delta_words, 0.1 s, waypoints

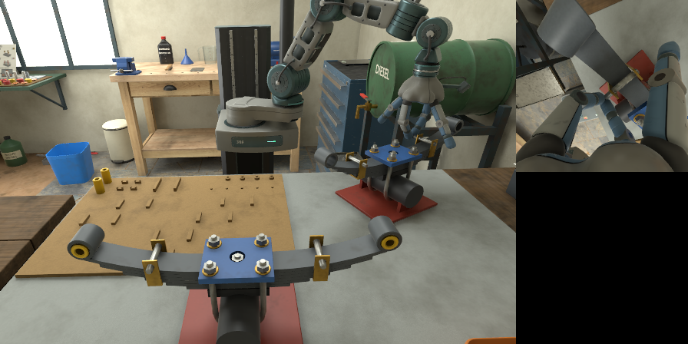R 429 328 846, 0 100 1, -89 0 -46, 0, tips 0 -6 158, 116 0 145, 0 9 157, -113 0 147. Base. Camera 487, -1 46 89, 100 2 0

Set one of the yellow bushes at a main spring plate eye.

R right 3 near 5 tipaway 0 open 1t500504498i501500499m500496497r501500500 B500500500
